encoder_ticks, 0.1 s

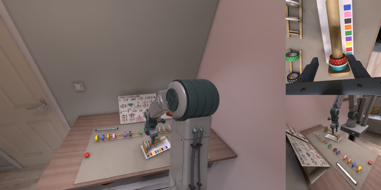R joints 12 15 13 129 -6 37 -95, 431 3 130, 0 0 -100, -98 -19 0, 66. Torso joints 542. Base. Camera 11 134 739, 85 -16 -50, -18 -98 0
2179,2218,2199,3512,1981,2467,967,66,542,0,0,2048

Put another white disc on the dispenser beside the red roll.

2195,2266,2182,3438,1977,2495,968,66,542,0,0,2048
